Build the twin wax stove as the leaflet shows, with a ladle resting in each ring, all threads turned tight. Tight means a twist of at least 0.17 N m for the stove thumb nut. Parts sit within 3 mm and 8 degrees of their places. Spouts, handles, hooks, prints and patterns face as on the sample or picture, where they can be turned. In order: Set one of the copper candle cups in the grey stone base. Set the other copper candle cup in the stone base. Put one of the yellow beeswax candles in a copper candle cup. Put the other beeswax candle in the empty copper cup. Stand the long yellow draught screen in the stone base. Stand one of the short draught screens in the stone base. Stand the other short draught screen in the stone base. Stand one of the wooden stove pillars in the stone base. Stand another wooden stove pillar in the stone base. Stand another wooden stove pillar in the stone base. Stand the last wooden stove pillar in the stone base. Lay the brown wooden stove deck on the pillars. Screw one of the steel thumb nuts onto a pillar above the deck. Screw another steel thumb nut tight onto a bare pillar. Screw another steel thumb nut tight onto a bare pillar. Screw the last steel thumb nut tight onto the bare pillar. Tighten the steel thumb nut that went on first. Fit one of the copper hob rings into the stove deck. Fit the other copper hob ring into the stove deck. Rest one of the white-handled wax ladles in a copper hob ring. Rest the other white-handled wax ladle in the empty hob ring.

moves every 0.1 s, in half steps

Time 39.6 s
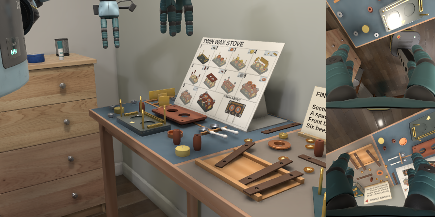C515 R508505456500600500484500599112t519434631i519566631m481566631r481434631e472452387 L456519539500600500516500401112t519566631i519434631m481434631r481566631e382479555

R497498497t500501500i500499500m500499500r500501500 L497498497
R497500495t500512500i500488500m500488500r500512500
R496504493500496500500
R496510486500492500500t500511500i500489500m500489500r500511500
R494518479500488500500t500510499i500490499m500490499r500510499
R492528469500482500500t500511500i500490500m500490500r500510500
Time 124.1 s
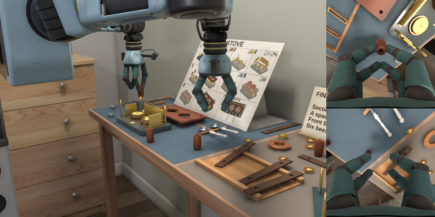C515 R533555466500600500598500480033t519475631i519525631m481524631r481476631e514486393 L474558552500600500463500407015t519516630i519485630m481494627r481506627e406502590

L501432425500522500500e543476491
L501468440500518500500e537486490
L499500463e527494491
L498514484e513504495
hold
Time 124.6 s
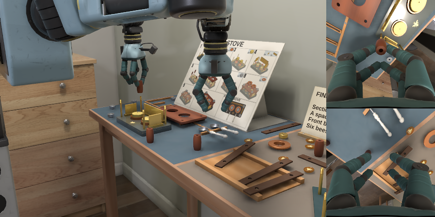C515 R533555466500600500598500480033t519475631i519525631m481524631r481476631e514486393 L474553543500600500454500411015t519516630i519485630m481494627r481506627e413499589

L498504499
hold
hold
hold
L498508501
L500518500
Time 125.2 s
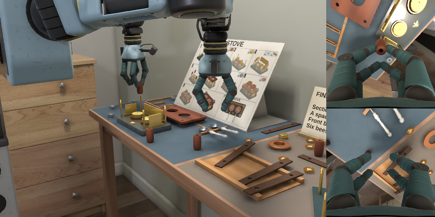C515 R533555466500600500598500480033t519475631i519525631m481524631r481476631e514486393 L474554543500600500454500411015t519516630i519485630m481494627r481506627e413500588

L500526500
L499530498
L498542499500502500500
L498554499
L496564501
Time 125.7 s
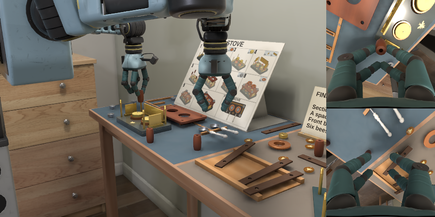C515 R533555466500600500598500480033t519475631i519525631m481524631r481476631e514486393 L474563543500600500453500412015t519516630i519485630m481494627r481506627e413503588

L498564501
L498552501
L498536499
L498518499
hold
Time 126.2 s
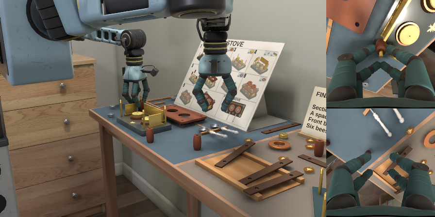C515 R533555466500600500598500480033t519475631i519525631m481524631r481476631e514486393 L474572543500600500453500412015t519516630i519485630m481494627r481506627e413507587

L496502501
hold
hold
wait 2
R486504504500508500500 Lt500494498i499510496m500504498r500496498
R473510507500520500500 L498498501t500501500i500501500m500499500r500499500
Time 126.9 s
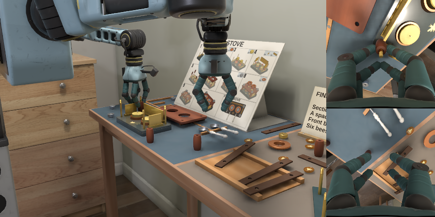C515 R533555466500600500598500480033t519475631i519525631m481524631r481476631e514486393 L474572543500600500453500412015t519516630i519485630m481494627r481506627e413507587

R449522511500540500500 L498496501t500502500i500498500m500498500r500502500
R428532517500558500500 Lt500504500i500496500m500496500r500504500
R410540521500572500500e510502524 L498494499t500503500i500496500r500504500
R403544523500580500500 L498490499
R402544521500582500500 L498482499i500498500m500493502r500508502
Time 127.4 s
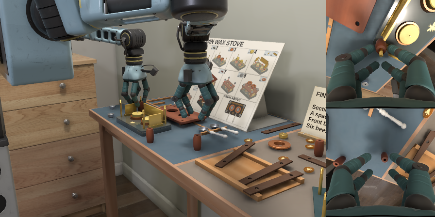C515 R519562470501600500582500443033t519475631i519525631m481524631r481476631e516487396 L474571543500600500453500412023t519520631i519481631m481490627r481510627e413507587

R406542520500578500500 L498472501i500498500m500491503r500509503
R424534516500562500500 L501462502500498500500m500491503r500509503
R445524512501544502500 L502454508500496500500t500506500i500494500m500488502r500512502
R470512506501526502500 L503452518500492500500t500518500i500482500m500479501r500521501
L504454530500488500500t500529501i500471501m500469501r500531501
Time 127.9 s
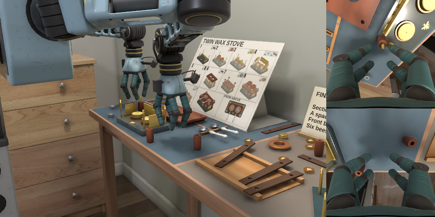C515 R504569473500600499552499415033t519475631i519525631m481524631r481476631e518489402 L474564544500600500455500411035t519526631i519475631m481476631r481524631e412504588

L505462542500484500500t500536500i500463500m500462500r500538500
L505472552500480500500t500527501i500468500m500468500r500533500
L507480558500478500500t500518499m500478499
L506484563500476500500t500508499i500489499r500511499
L506488563500476500500t500504499
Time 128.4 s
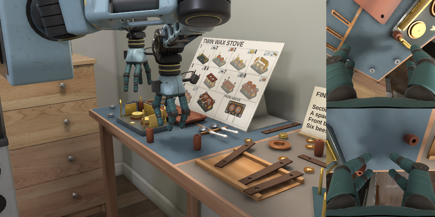C515 R504569473500600500550500414033t519475631i519525631m481524631r481476631e518489402 L476558554500600499468499405112t519564631i519435631m481435631r481565631e408501590

L507488560502476499500
L506488556502478499500
L506490548502480499500
L504492540500484500500
L502494532500488500500
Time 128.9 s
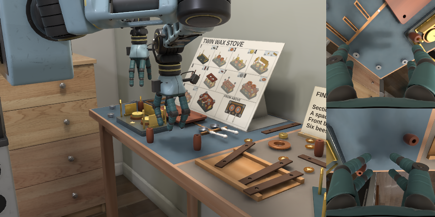C515 R504569473500600500550500414033t519475631i519525631m481524631r481476631e518489402 L478556565500600500482500402112t519566631i519434631m481434631r481566631e405500590

L502494522500492500500
L500496515502494499500
L500496506
hold
hold
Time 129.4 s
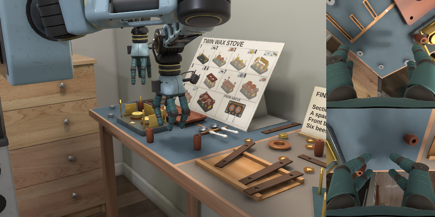C515 R504569473500600499550500414033t519475631i519525631m481524631r481476631e518489402 L478555569500600500487500401112t519566631i519434631m481434631r481566631e405500591

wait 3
L499500498
hold
hold
R488500503502506499500
R475500507502516499500
R452500515500534500500
R431500522500550500500e513500548
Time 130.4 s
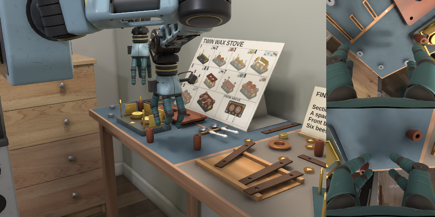C515 R502569474500600500546500411033t519475631i519525631m481524631r481476631e519490404 L478555569500600500487500401112t519566631i519434631m481434631r481566631e405500591

R416500528500562500500e515502564
R415500531500564500500e514500571
R430498525500554500500
R449498518502538499500
R471498508502522499500
